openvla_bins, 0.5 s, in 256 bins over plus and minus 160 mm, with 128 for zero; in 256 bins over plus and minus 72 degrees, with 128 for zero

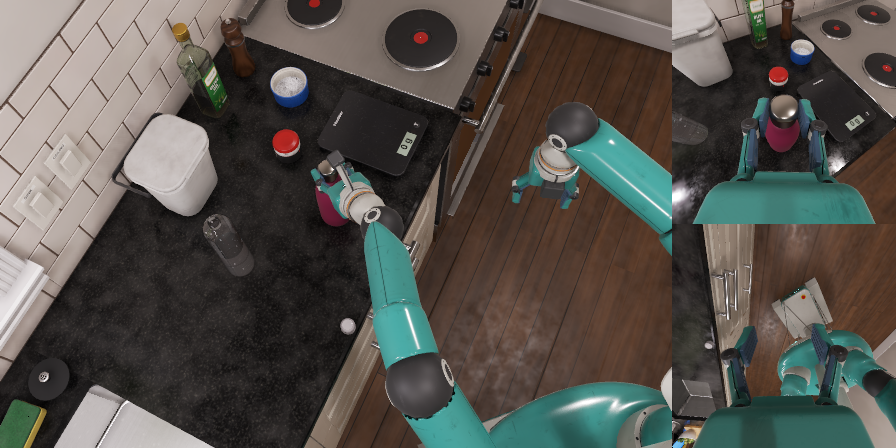R 362 -47 1163, 9 40 91, 98 13 -16, 70. L -14 -104 1289, -39 -47 79, 86 -50 13, 37. Camera 1342, -9 -40 -91

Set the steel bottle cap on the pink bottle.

128 128 128 128 128 128 186 129 131 133 126 119 105 75
